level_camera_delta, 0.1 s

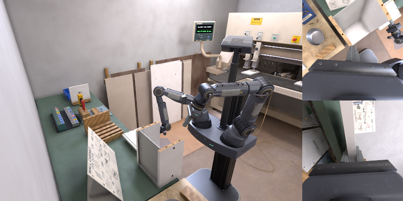R -62 898 1215, -83 2 -55, -6 -100 5, 18. L 186 564 866, -41 91 4, 9 0 100, 0. Base. Camera 946, 0 43 90, 100 1 0

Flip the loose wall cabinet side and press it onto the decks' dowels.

R503459502478500488482 L500500500500500500501 B500500500
